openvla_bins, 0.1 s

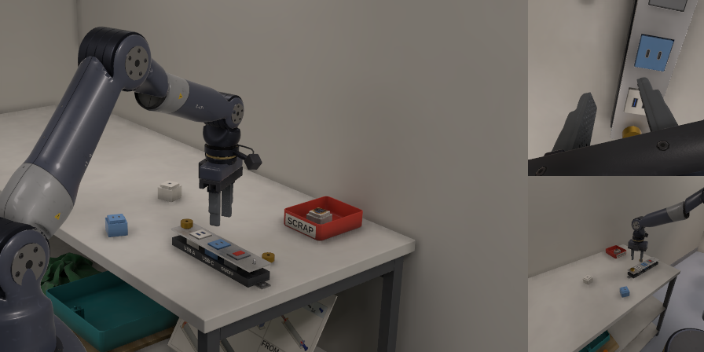R -89 81 1811, -3 94 33, -38 30 -87, 45. Base. Camera 772, 3 -94 -34

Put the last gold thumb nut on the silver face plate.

137 129 124 130 101 119 105 128 128 128
